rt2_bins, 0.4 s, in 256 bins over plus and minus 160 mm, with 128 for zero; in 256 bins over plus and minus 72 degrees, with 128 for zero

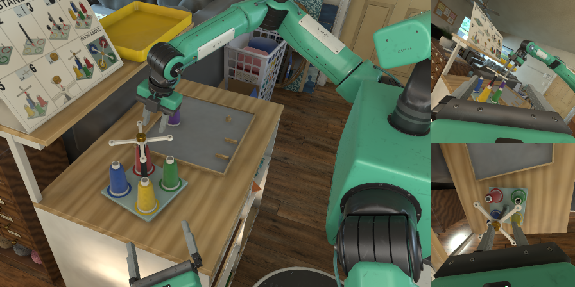R 644 -14 267, 20 0 -98, -98 0 -20, 40. L 464 305 249, 62 -76 20, -77 -53 36, 110. Base. Camera 243 677 865, 23 -73 -64, -93 -35 7

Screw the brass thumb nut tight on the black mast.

0 88 112 133 119 103 169 162 128 128 128 128 128 128 0 128 128 128
